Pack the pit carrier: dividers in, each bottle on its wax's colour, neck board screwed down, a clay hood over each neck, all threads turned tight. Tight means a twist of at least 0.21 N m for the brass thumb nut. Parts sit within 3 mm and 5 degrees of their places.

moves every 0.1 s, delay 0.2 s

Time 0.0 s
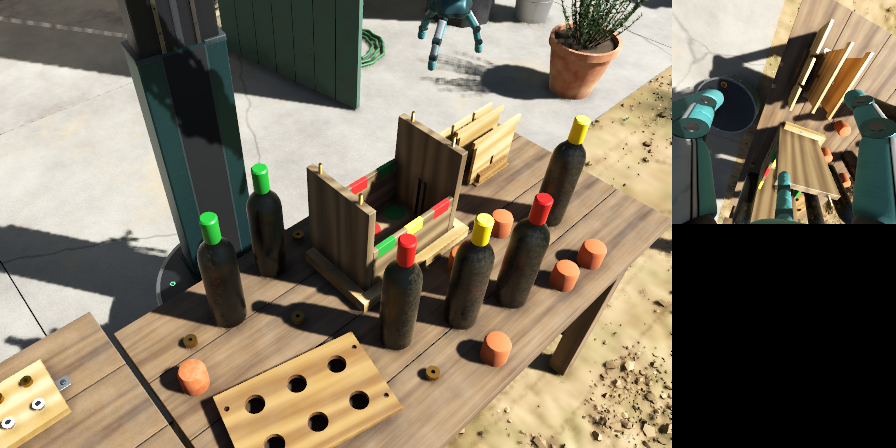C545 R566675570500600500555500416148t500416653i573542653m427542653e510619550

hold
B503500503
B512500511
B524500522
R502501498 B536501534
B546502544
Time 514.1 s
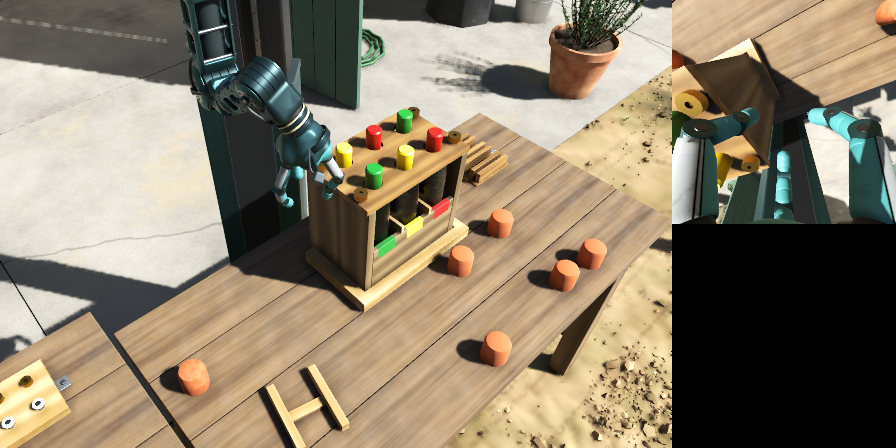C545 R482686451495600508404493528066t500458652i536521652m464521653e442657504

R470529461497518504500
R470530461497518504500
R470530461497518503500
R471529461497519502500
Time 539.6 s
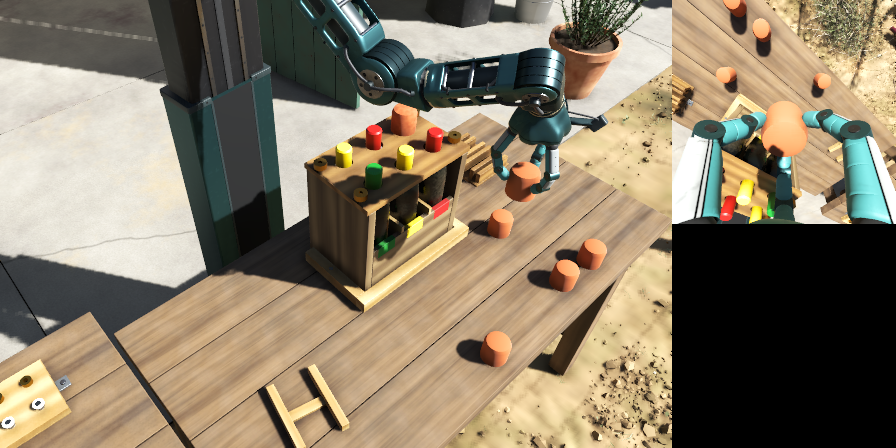C545 R580669453501600498437499423049t500468652i529517652m471517652e516630475

Ri484494494m516494495 B442500501
Ri484494494m516494495 B450500501
Ri484494494m516494495 B460500500
R502501498501500500500i484494495m516494495 B472500500
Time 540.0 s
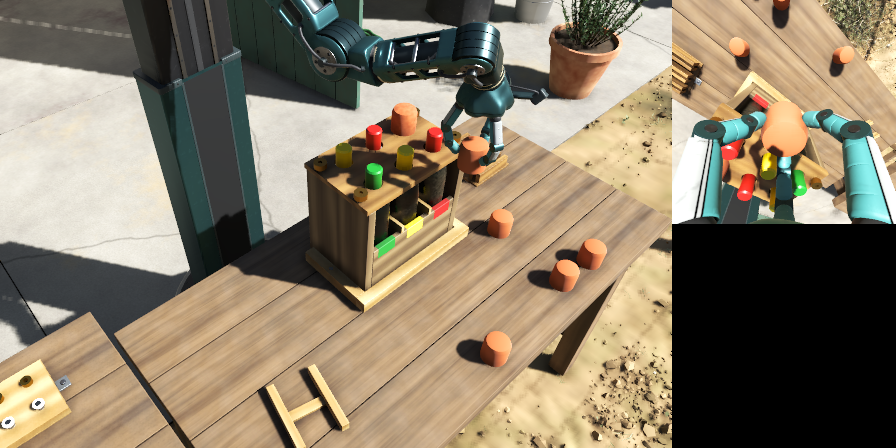C545 R562669471501600498437499422049t500468652i529517652m471517652e498631492

Ri484494495m516494495 B486500500
Ri484494495m516494495
Ri484494494m516494495
Ri484494494m516495495
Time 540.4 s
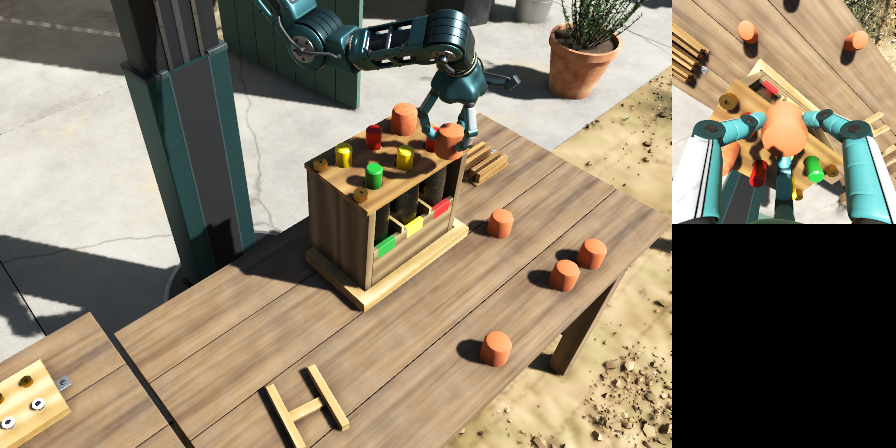C545 R557669476501600498437500422049t500468652i529517652m471517652e493631497

Ri484494494m516495495
Rt500510497i484494495m516495495
Ri484494495m516495495
Ri484494495m516495495
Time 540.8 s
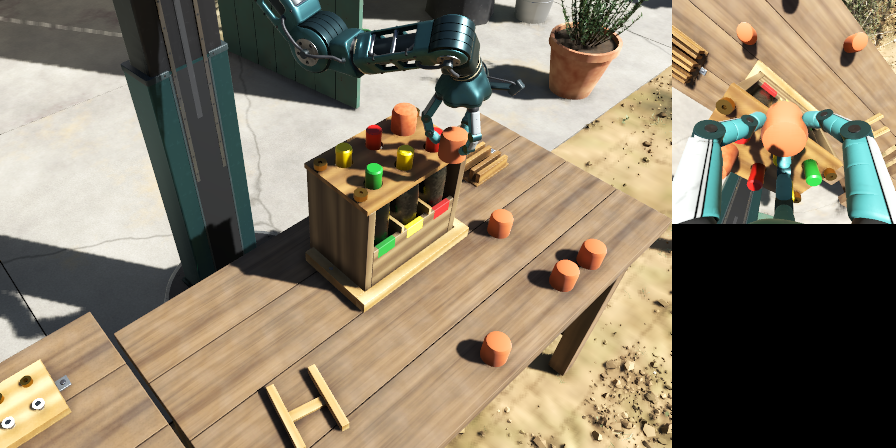C545 R558669475501600499437500422049t500468652i529517652m471517652e493630497

Ri484494494m516495495
Ri484494494m516495495
Ri484494494m516495495
R499498502i484494495m516495495
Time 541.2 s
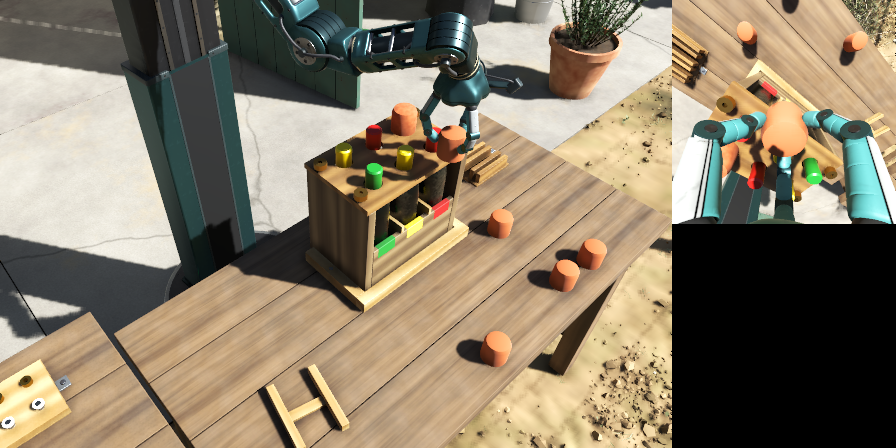C545 R558669475501600499437500422049t500468652i529517652m471517652e493630497

R498494508500502501500i484494495m516495495
R496489516500503501500i484494495m516495495
R494485525499506501500i484494494m516495495
R491485531500508501500i484494494m516495495
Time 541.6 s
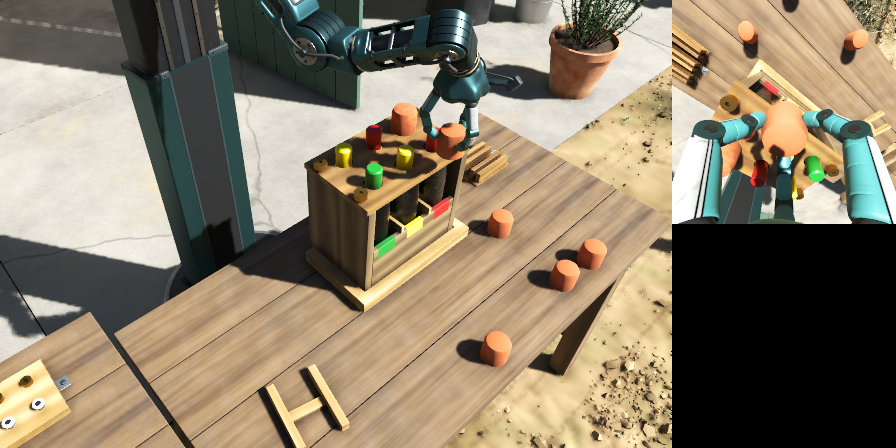C545 R557667478500600499435499424049t500468652i529517652m471517652e493632499

R490489533501509501500i483494494m516495495
R490495530501508500500i484494495m516495495
R493503520501506500500i484494495m516495495
R497508510501503500500i484494495m516495495
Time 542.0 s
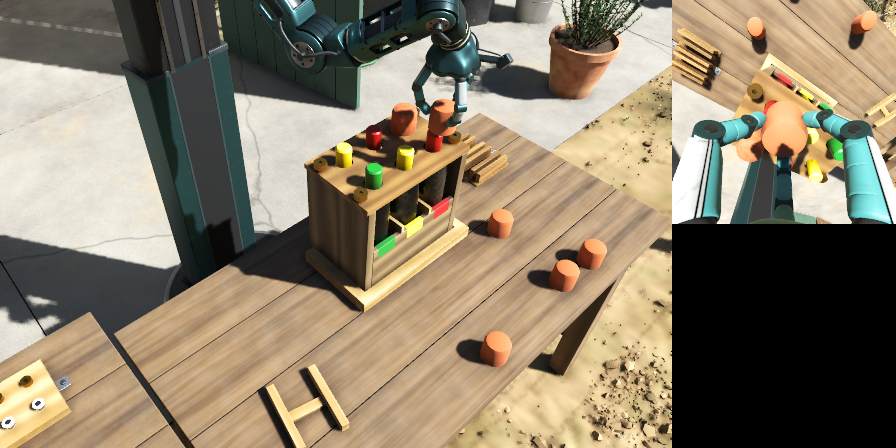C545 R553662491499600499427499432049t500468652i529517652m471517652e490637506

R499506503i483494494m516495495
Ri483494494m516495495
Ri483494494m516495495
Ri483494494m516495495
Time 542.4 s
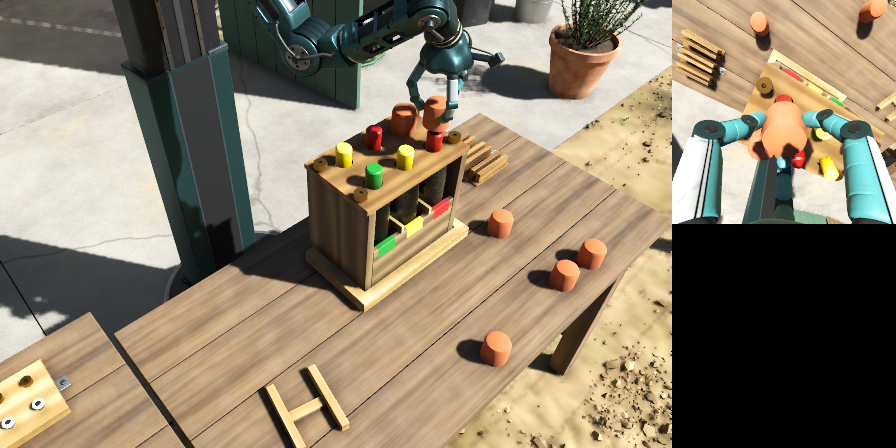C545 R552665494499600500425499434049t500468652i529517652m471517652e488640508

R500501500i483494494m516495495
R500508500i483494494m516495495
R500515500i483494494m516495495
R500522500i483494494m516495495
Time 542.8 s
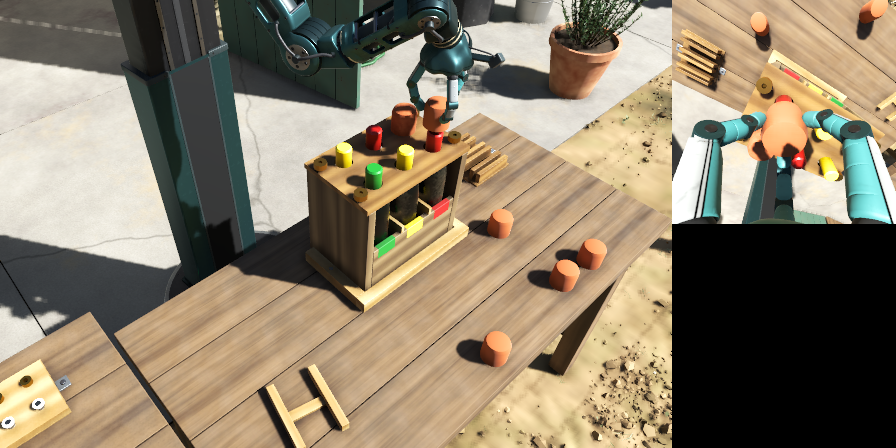C545 R552666494499600500425499434049t500468652i529517652m471517652e487640508

R500525500i483494494m516495495
R500523500i483494494m516495495
R500518500i483494494m516495495
R499513500i483494494m516495495
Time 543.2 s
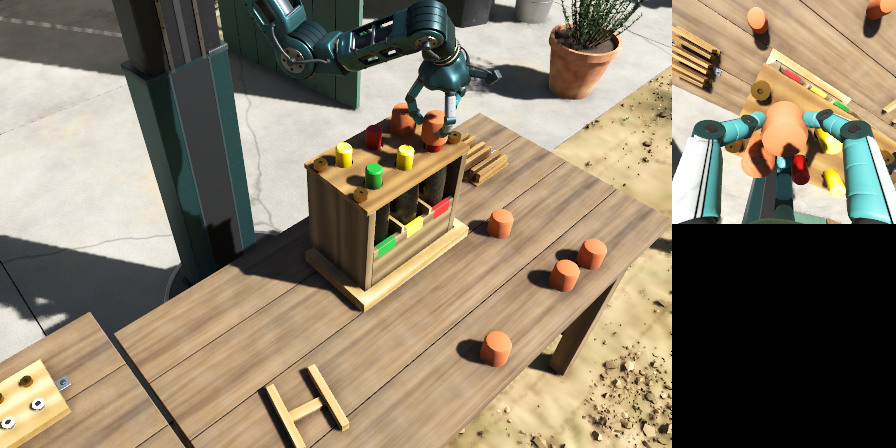C545 R552675494499600500425499434049t500468652i529517652m471517652e485642510

R500508500i483494494m516495495
Rt500509497i483494494m517495495
R500501500i483494494m517495495
Ri483494494m517495495
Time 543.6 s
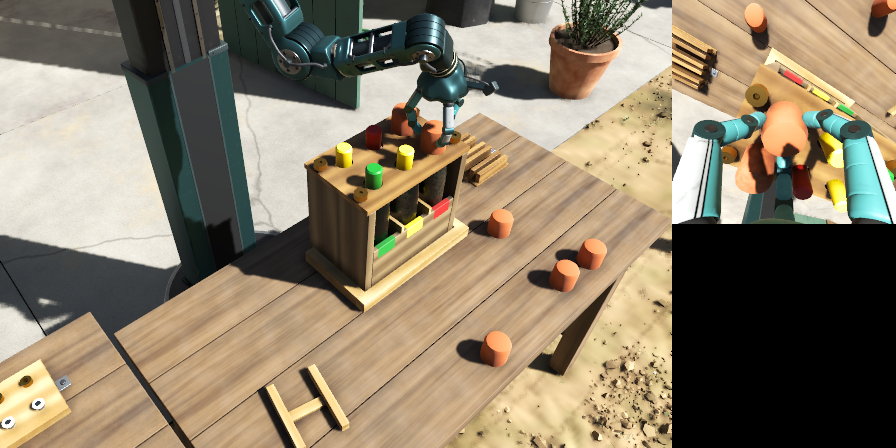C545 R552680494499600500425499434049t500468652i529517652m471517652e483643510

Ri483494494m516495495
Rt500507498i488496496m512497497
Rt500502499i496499499m503499499
Rt500499500i501500500m499500500
Rt500499500i501501500m499501500
Rt500498500i501501500m499501500
Rt500498500i502501500m498501500
Rt500497500i502501500m497501500
Rm498501500
Rt500498500
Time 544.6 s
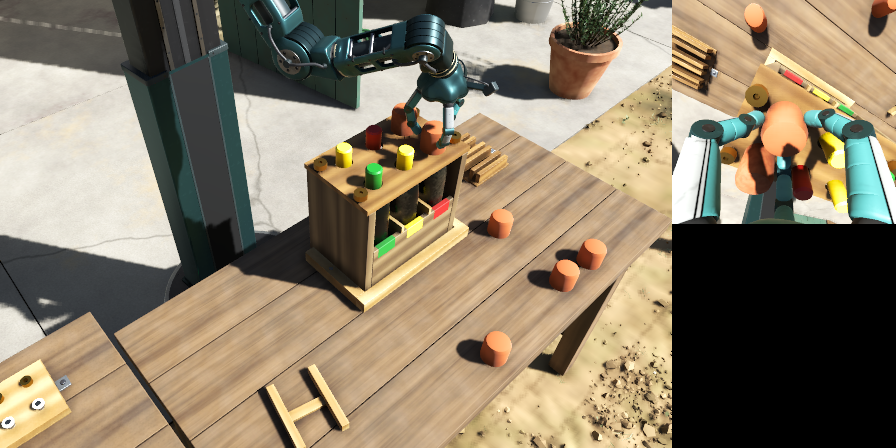C545 R552680494499600500425499434057t500464652i532518652m468519652e483643510

hold
Rt500499500
Ri501500500
R500498500
R500493500
R500488500
R500483500
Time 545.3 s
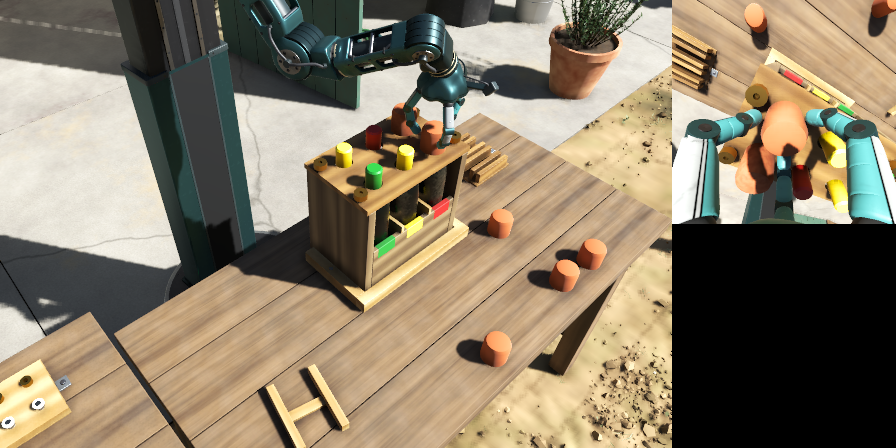C545 R552678494499600500425499434059t500462652i533519652m467519652e484643510

R500480500t500497500i503502500m497502500
R500483500t500496500i504502500m496502500
R500488500
R500494500
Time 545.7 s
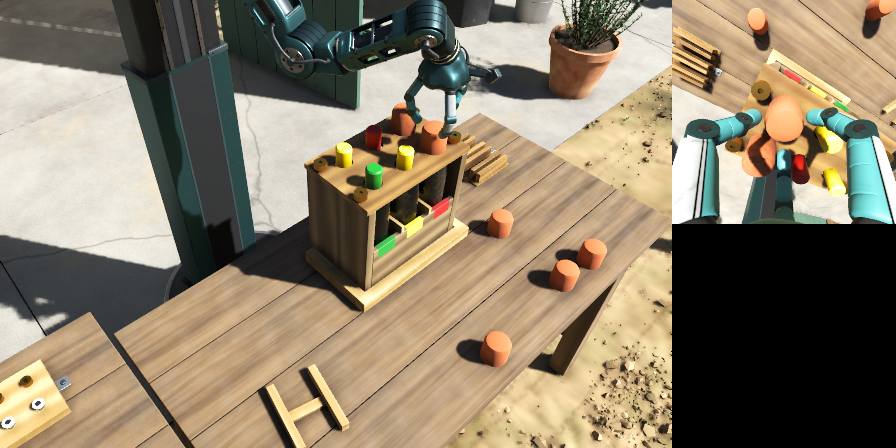C545 R552671494500600500425500434064t500460652i535520652m465520652e486641509

hold
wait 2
B500500504
B500500511
B500500520
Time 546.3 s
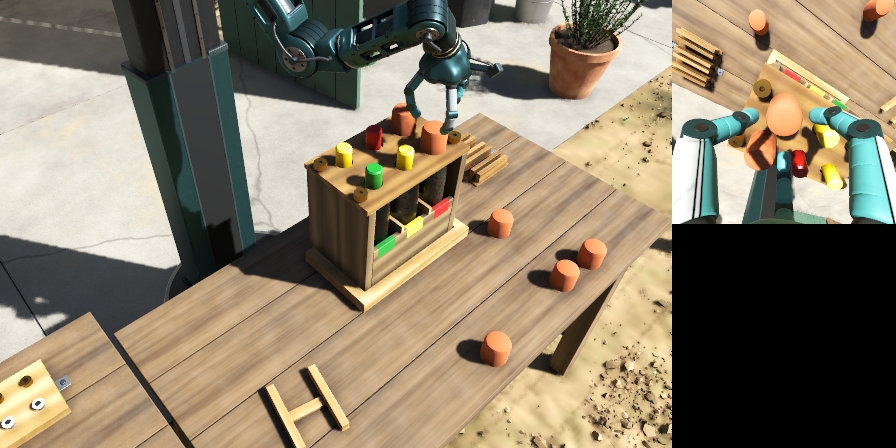C545 R552670494499600500425499434067t500458652i537521652m463521652e486641509

R500500501 B500500528
B500500536
B500500542
B500500549
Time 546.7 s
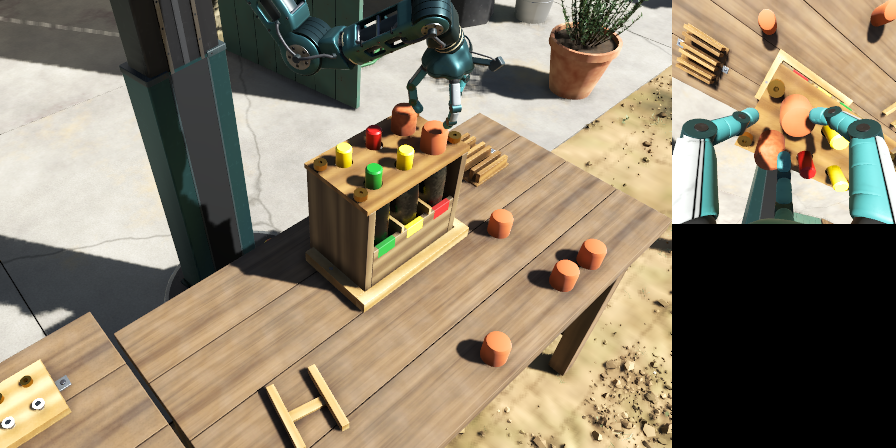C545 R555670502499600500429499429067t500458652i537521652m463521652e489641514

R500500501 B500500555
B500500561
B500500565
B500500570
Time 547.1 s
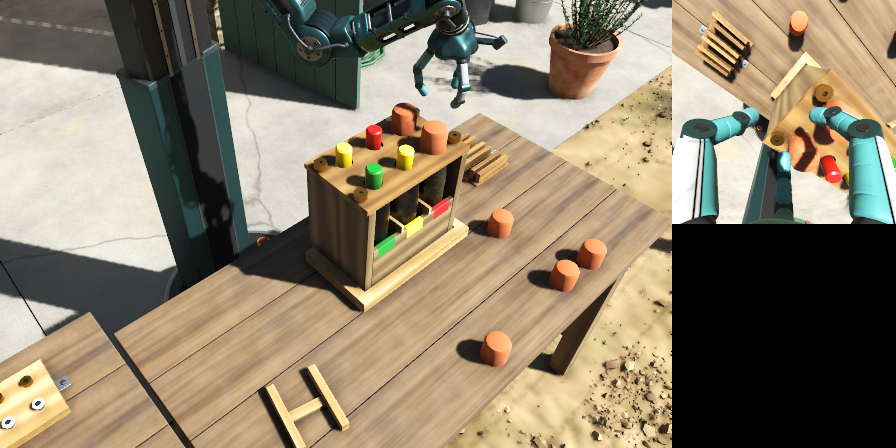C545 R560670522499600500440499420067t500458652i537521652m463521652e493641524

B500500575
R500499501 B500500579
B500500582
B500500584
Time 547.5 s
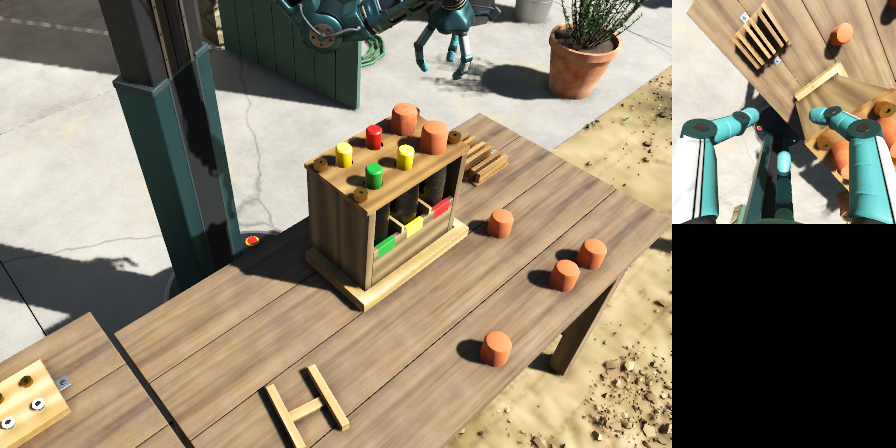C545 R562670551499600500459499409067t500458652i537521652m463521652e496641539

B500500586
B500500587
B500500586
B500500585
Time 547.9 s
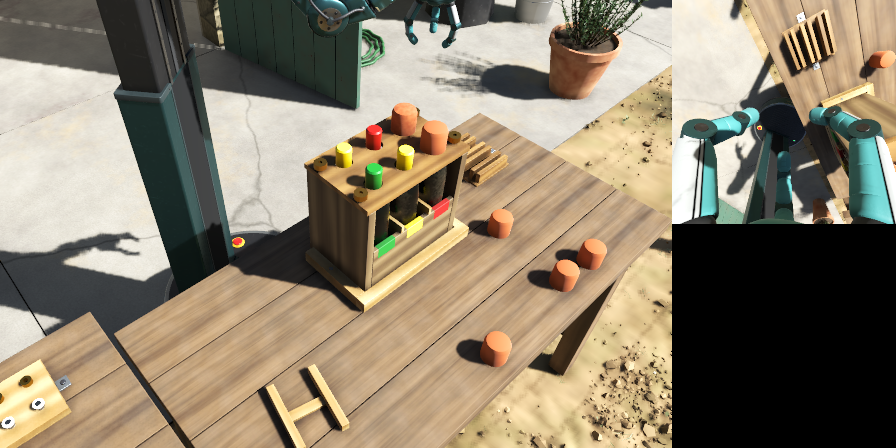C545 R556670584500600499482499402067t500458652i537521652m463521652e495641556

B500500584
B500500583
B500500580
B500500576
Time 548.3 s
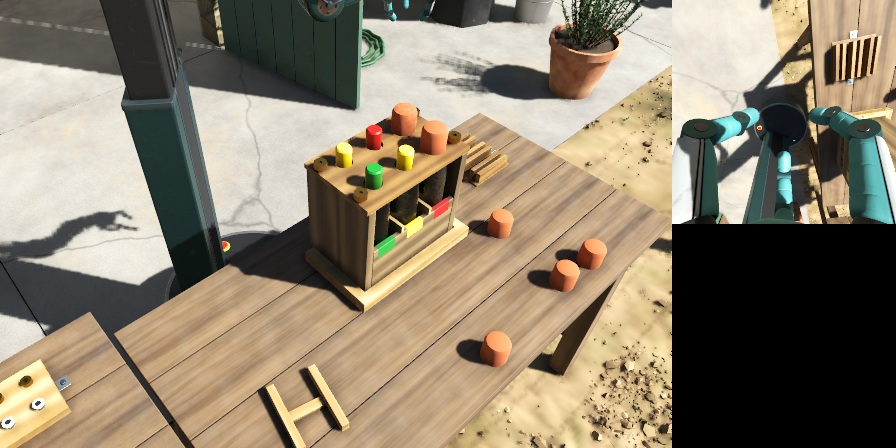C545 R543670615500600499507499400067t500458652i537521652m463521652e490641573

B500500571
R500500499 B500500567
B500500561
B500500555
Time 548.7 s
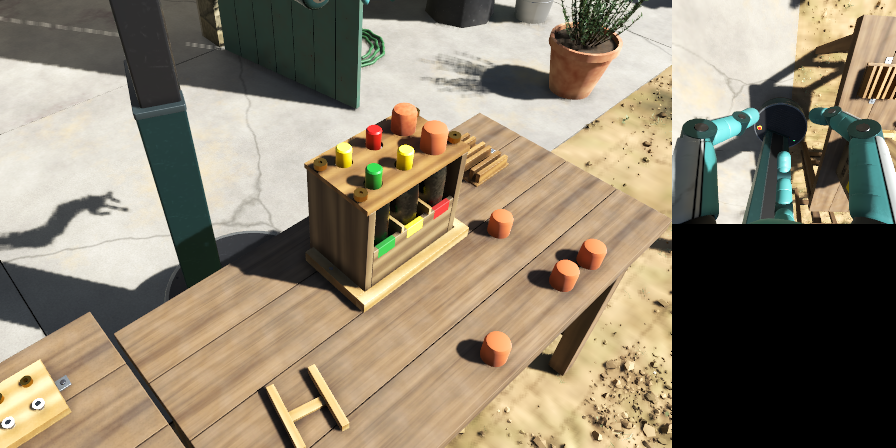C545 R524670639500600499529499404067t500458652i537521652m463521652e483641586

B500500549
B500500543
R501500500 B500500536
B500500528
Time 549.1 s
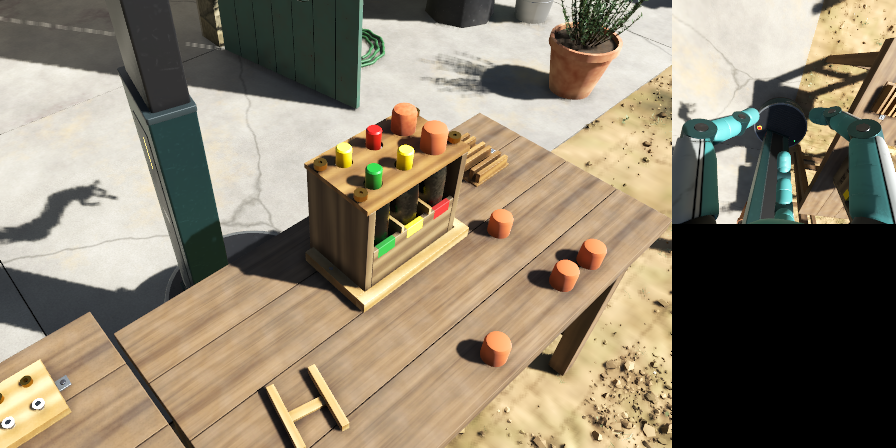C545 R508670653500600499544499410067t500458652i537521652m463521652e476641594

R501500499 B500500521
B500500513
R501500499
B503500495
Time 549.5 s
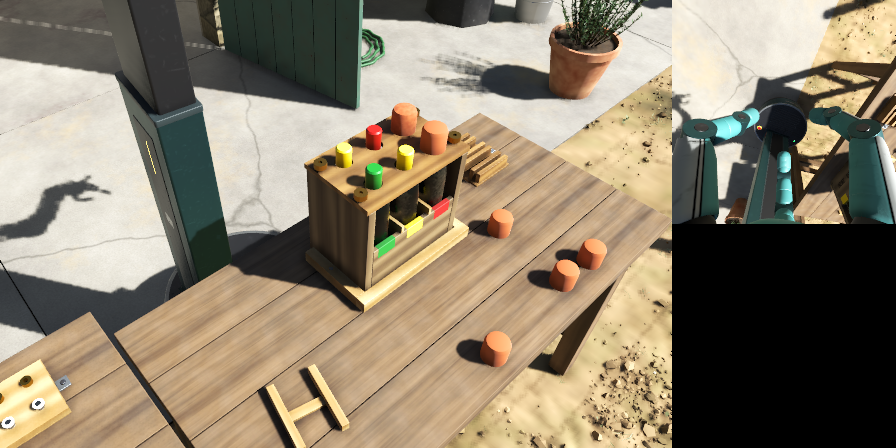C545 R500670659500600499551499414067t500458652i537521652m463521652e473641597

B509500485
B517500474
R503501501500501501500 B524500465
B530499455
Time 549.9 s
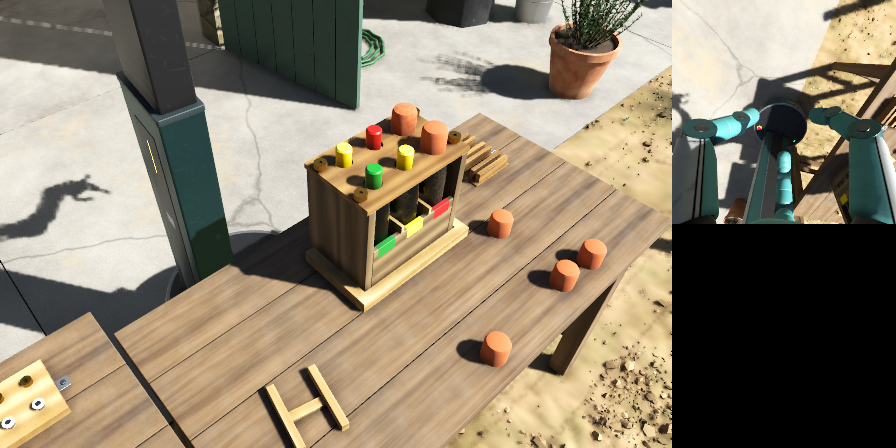C545 R503669658500600499549499413067t500458652i537521652m463521652e478641597

R504501500 B536498446
B541498438
B546497434
B550497428
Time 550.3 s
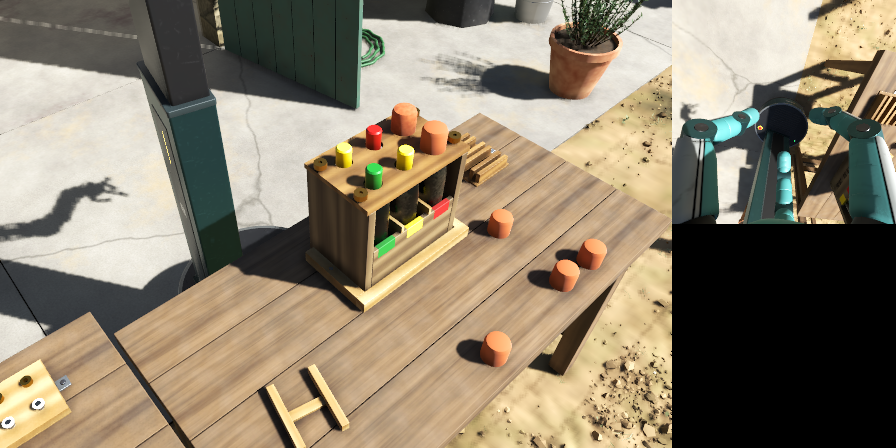C545 R531670654500600499536500407067t500458652i537521652m463521652e498641596

B553496423
R502501500 B555496420
R502501499 B556496418
B557496418
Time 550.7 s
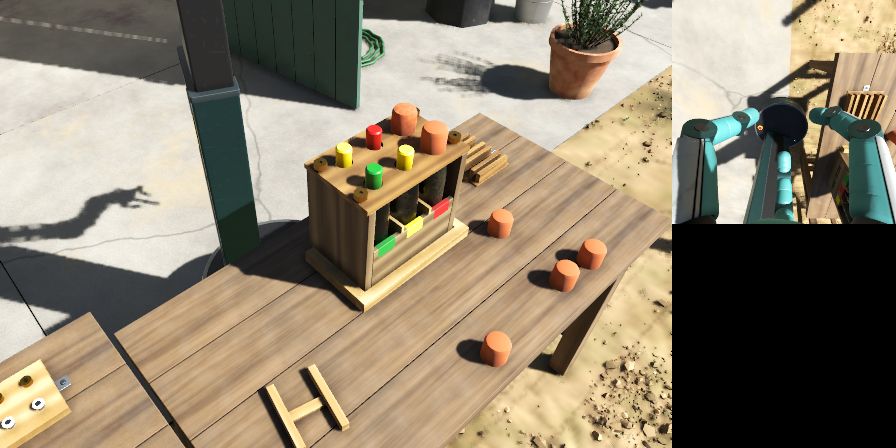C545 R570669639499600499514500401067t500458652i537521652m463521652e527641590

B556495417
B554496420
B552496425
B549496430
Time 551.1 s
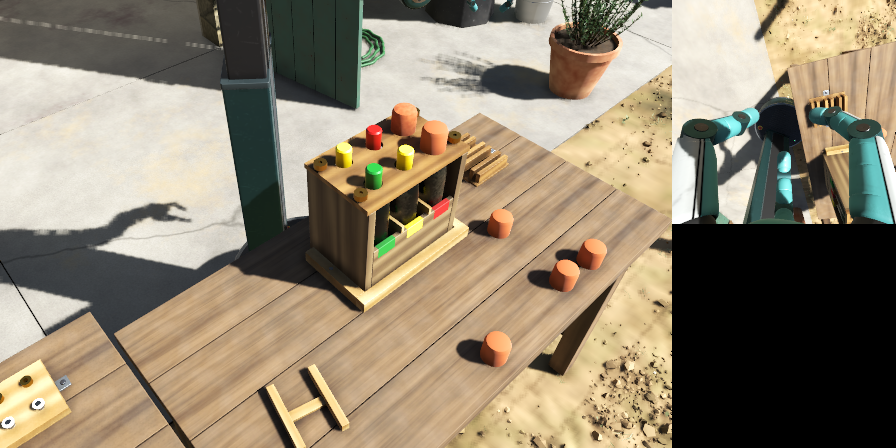C545 R610670613499600500490500401067t500458652i537521652m463521652e555641576

B545497434
B540497443
B535498451
B529498459
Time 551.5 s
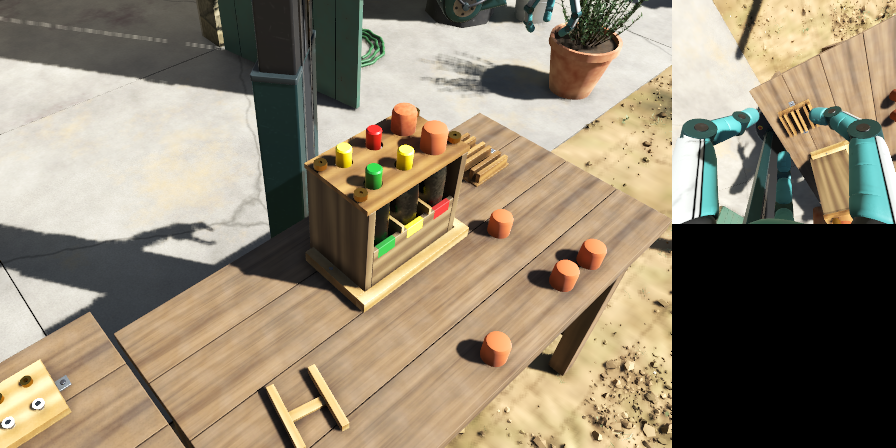C545 R638670584499600500470500405067t500458652i537521652m463521652e576641560

R498499501 B523499469
R498499502 B516499478
B509499488
R498499502
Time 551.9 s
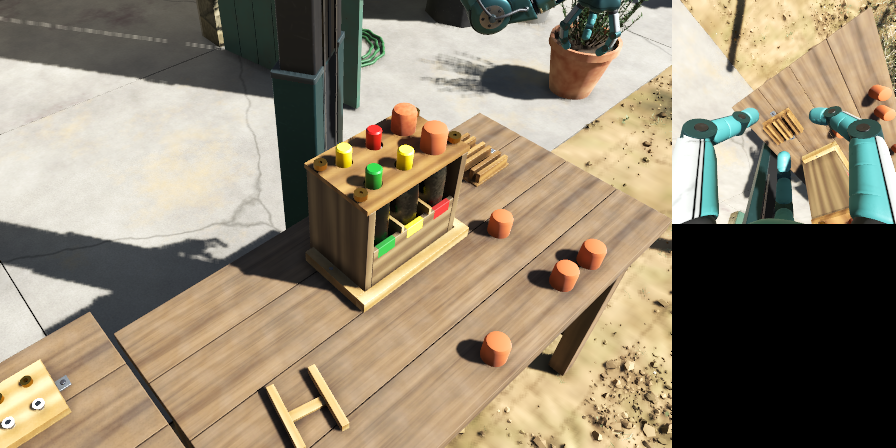C545 R651670565499600500459500409067t500458652i537521652m463521652e585641550

hold
hold
hold
R501500500
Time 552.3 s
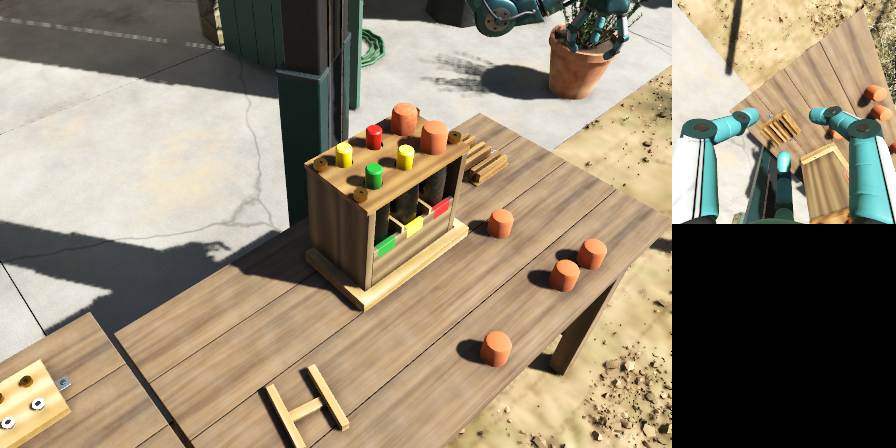C545 R652670564499600500458500409067t500458652i537521652m463521652e586641550

hold
hold
hold
hold
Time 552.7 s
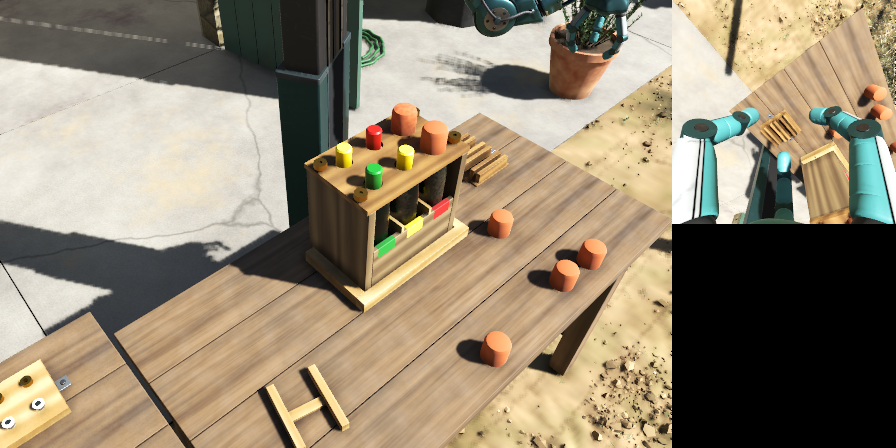C545 R652670564499600500458500409067t500458652i537521652m463521652e586641550

R494506493500501500500 B500500500
R489513485500502499500
R482521475500502499500
R476527468500502499500
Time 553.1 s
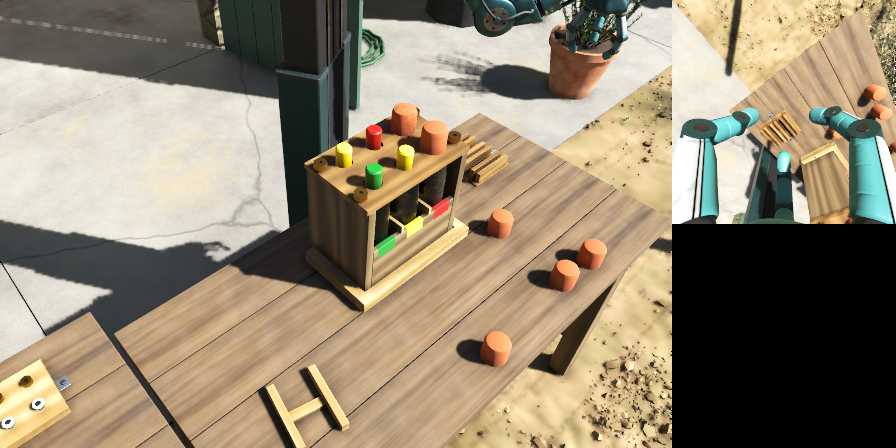C545 R651671562499600500457500410068t500458652i537521652m463521652e583643549

R473532463500502500500
R472533462500502500500
R473533463499502500500
R473534463
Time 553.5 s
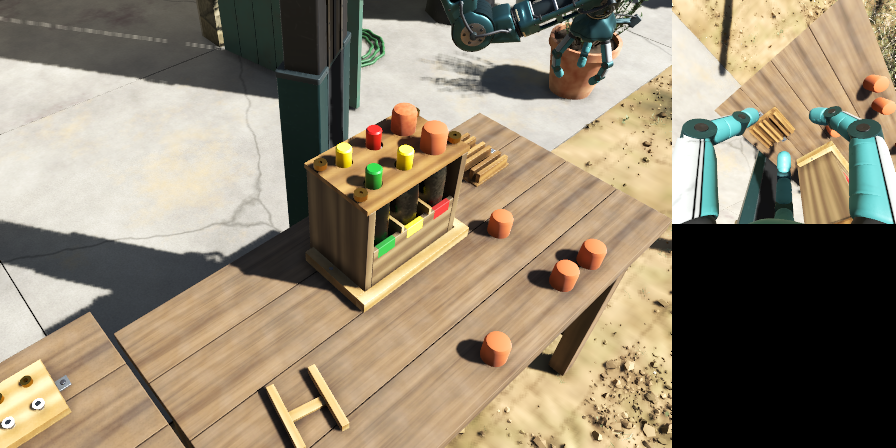C545 R641683548501600500454501411068t500458652i537521652m463521652e570650544

R474535463500501500500
R473535464
R473535464500501500500
R472535464500501500500
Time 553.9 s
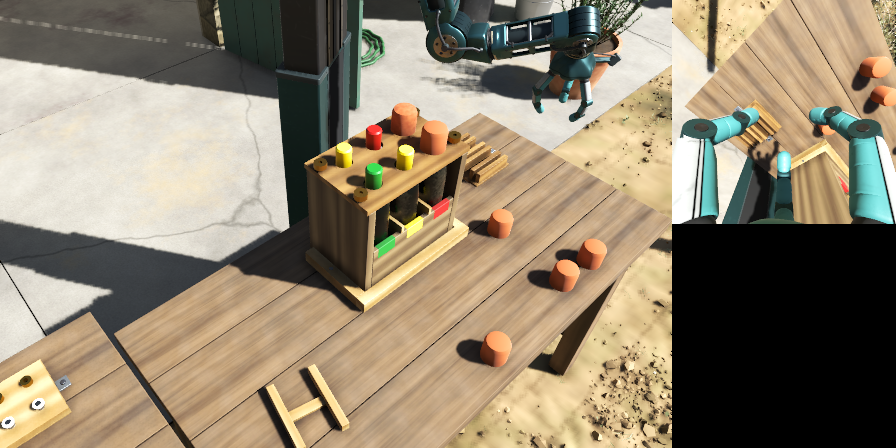C545 R629698533501600501453501412068t500458652i537521652m463521652e559653541

R472535464500502500500
R472533464500503500500
R472533463499503500500
R471532464499504500500
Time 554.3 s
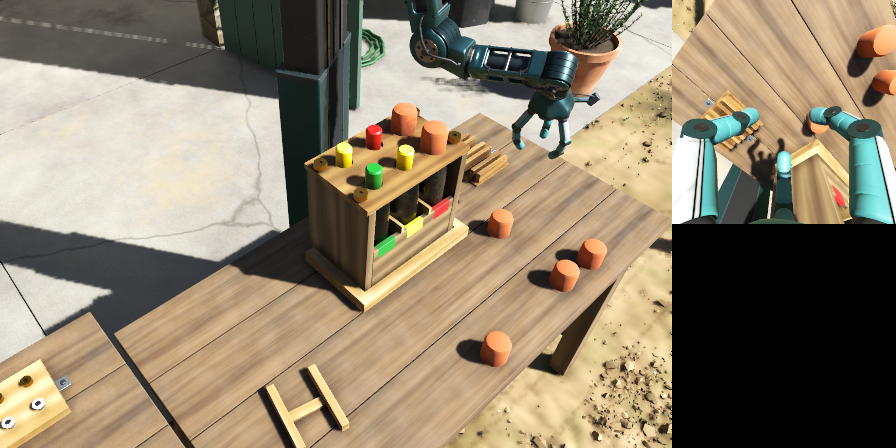C545 R617712517501600501451502413068t500458652i537521652m463521652e553654539

R472532466499504501500
R475531470499504501500
R483525479499503501500
R490519488
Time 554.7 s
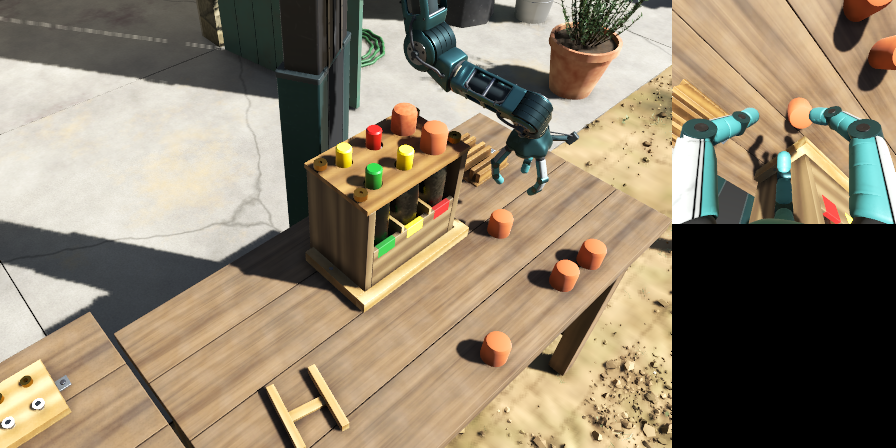C545 R605726503501600501446501416068t500458652i537521652m463521652e551654534

R496510495
R499503499
hold
hold
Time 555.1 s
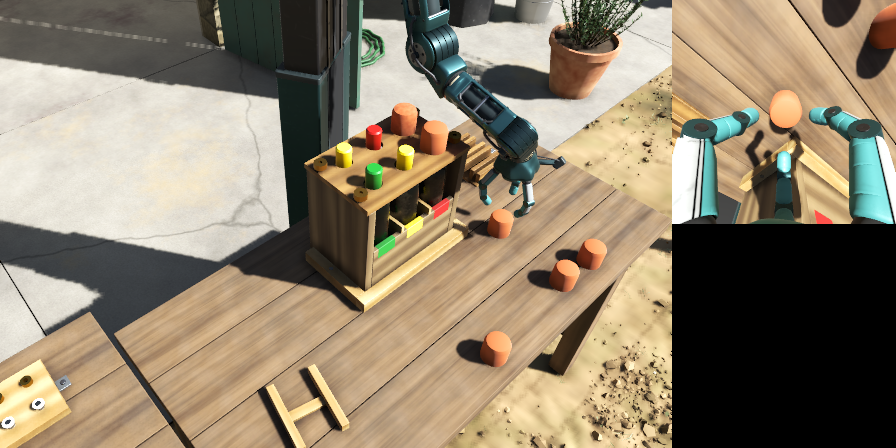C545 R601733498501600501444501417068t500458652i537521652m463521652e552653531

hold
R501510499
R501520499
R502525499
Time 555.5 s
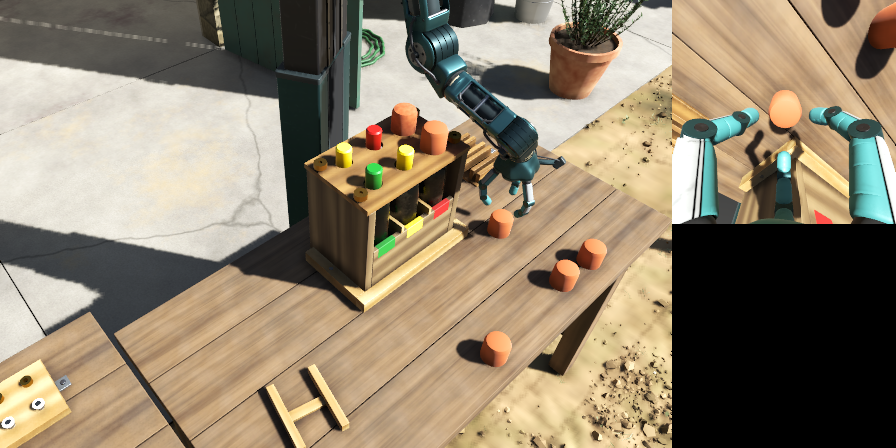C545 R601733498500600500444501417068t500458652i537521652m463521652e552653531

R501526499t500503500i498499500m502499500
R500524500t500502500i497498500m503498500
R500519500t500506499i492495498m508495498
R500511500t500501500i499500500m501500500
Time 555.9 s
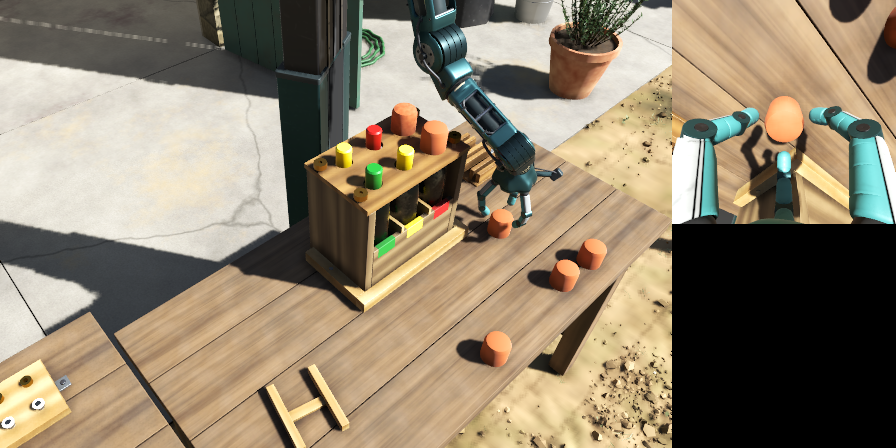C545 R602744498500600501444501417066t500459652i536521652m464521652e557650525

Rt500505499i495497499m505497499
R500500500t500499501i502501501m498501501
Rt500502501i499499501m501499501
Rt500503501i497498501m503498501
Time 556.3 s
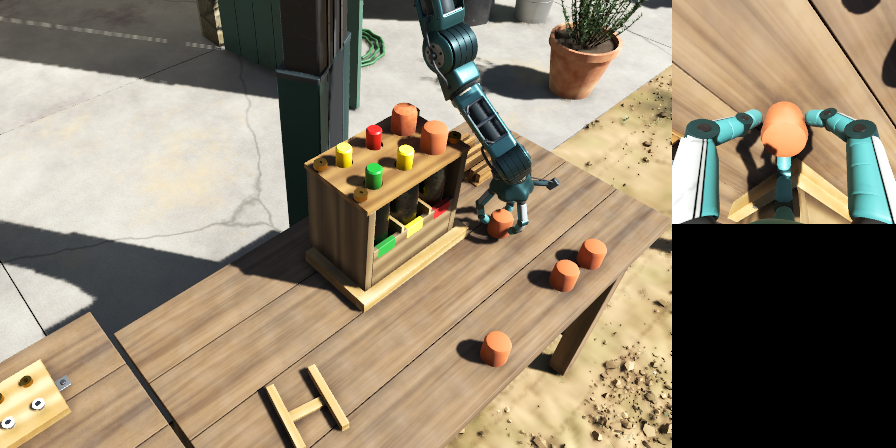C545 R602748498500600500444501417056t500463652i531518652m469518652e559648522

Rt500505500
Rt500506500i495497500m505497500
Rt500506500i495497500m500500499
Rt500503499i496497499m505497499
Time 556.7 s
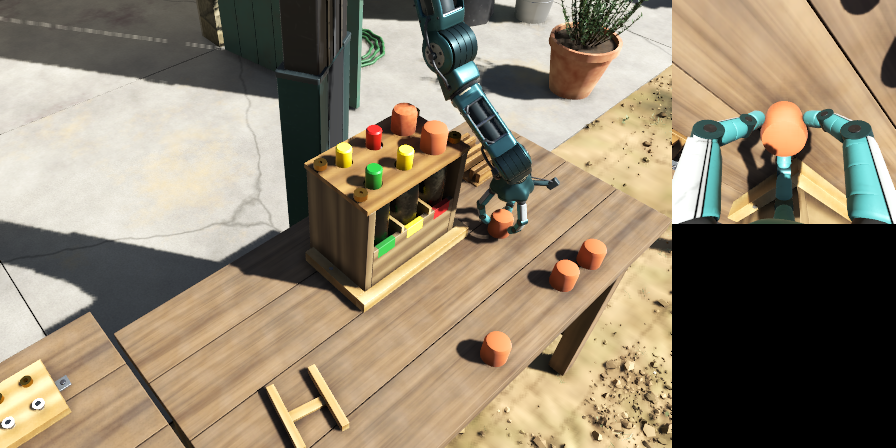C545 R602748498500600500444501417050t500467653i529517653m470517653e559648522

Rt500507497i490495496m511494496
Rt500511496i485492494m517491494
R500499500
R500492500t500511496
R500483500
R500474501
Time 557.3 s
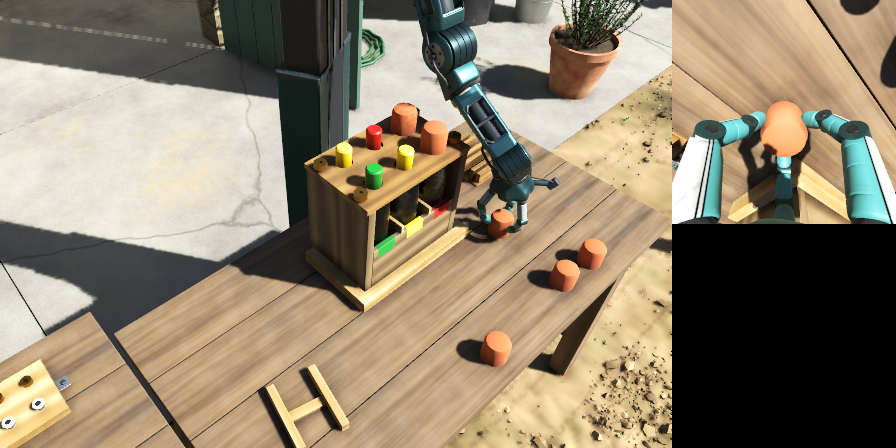C545 R602747498500600500444501417048t500468652i528516653m471516652e558649524

R499468501
R499472500
R500481499
R500491499
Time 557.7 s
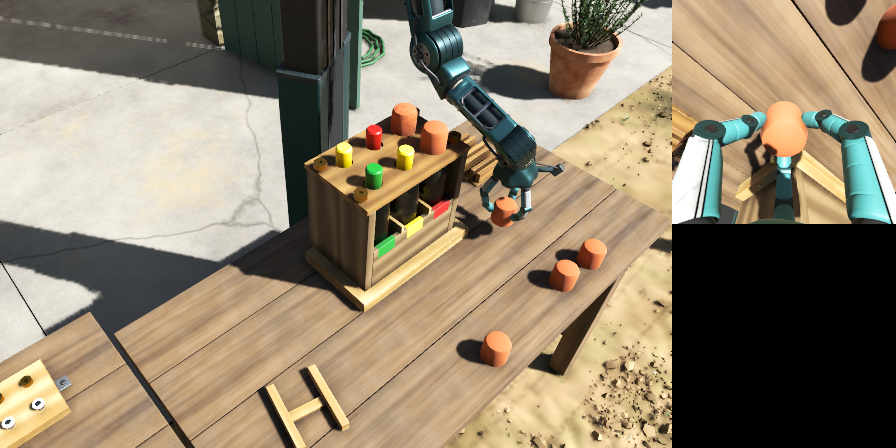C545 R602735498501600500444501417048t500468652i528516653m471516652e553653530

R500497500
hold
hold
hold
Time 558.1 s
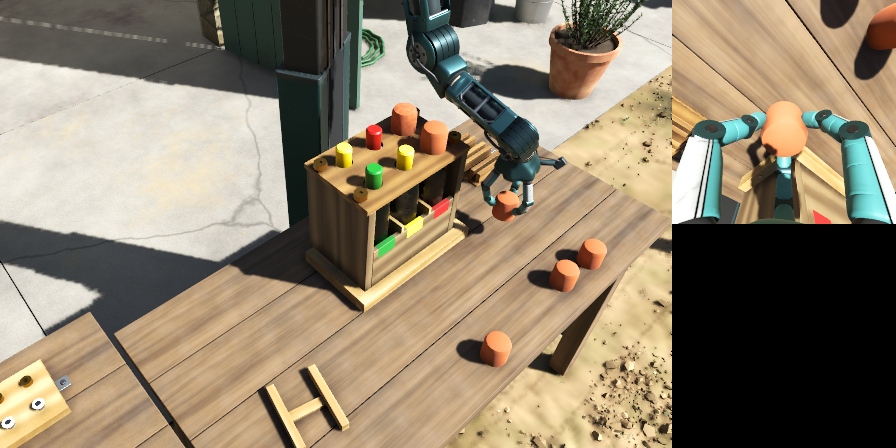C545 R602733498500600500444501417048t500468652i528516653m471516652e552653531

R500492499499503500500
R499484497499507501500
R496478495499512501500
R494476493498516502500
R493475493498518502500
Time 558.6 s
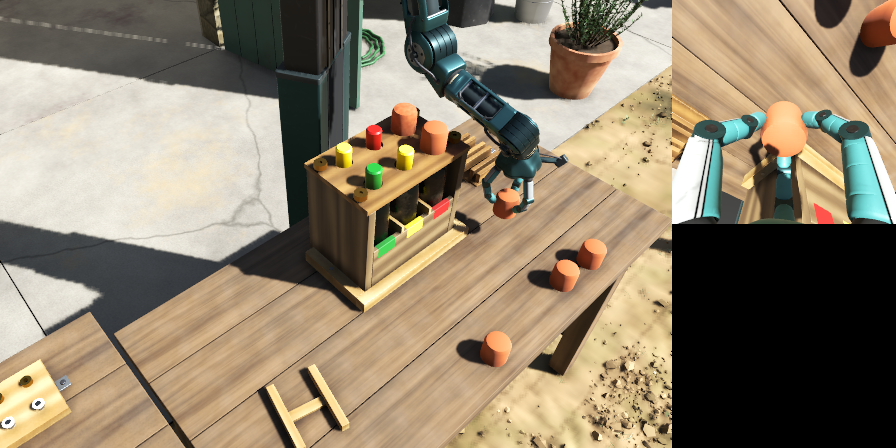C545 R601728497500600499439499421048t500468652i528516653m471516652e550654534

R493475494499519501500
R493475494500519500500
R493475494500519500500
R492474494500519499500
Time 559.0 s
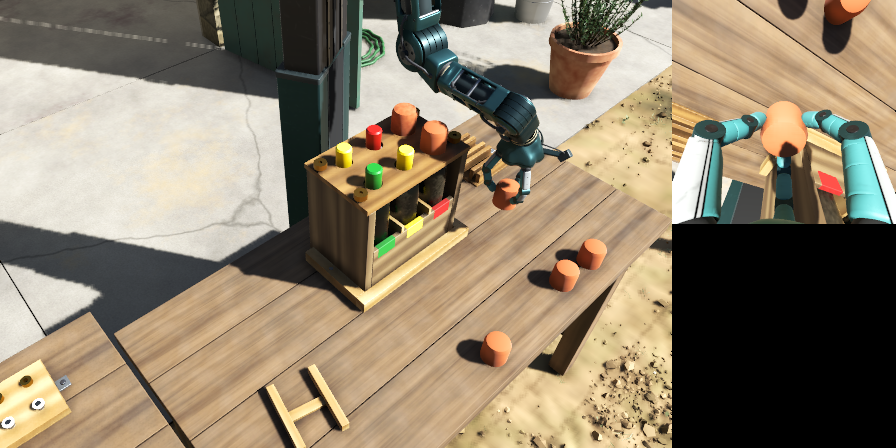C545 R598718494497600498420497440048t500468652i528516653m471516652e546655538

R491474494500520499500
R490474493501520499500
R489474492501519498500
R487473491501519498500
